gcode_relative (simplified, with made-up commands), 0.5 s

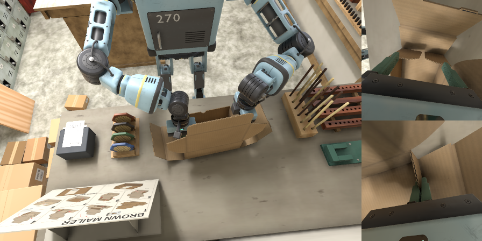R 521 -34 26, 37 2 -93, 5 -100 0, 2. L 465 199 96, 1 0 -100, 100 8 1, 106. Base. Camera 838 -39 840, -47 0 -89, 8 100 -4

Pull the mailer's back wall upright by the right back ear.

T1 G91 G1 X0.0 Y0.0 Z0.0 A0.0 B0.0 C0.0 S0.0
T2 G91 G1 X1.3 Y-2.0 Z-19.3 A0.0 B0.0 C2.8 S84.8
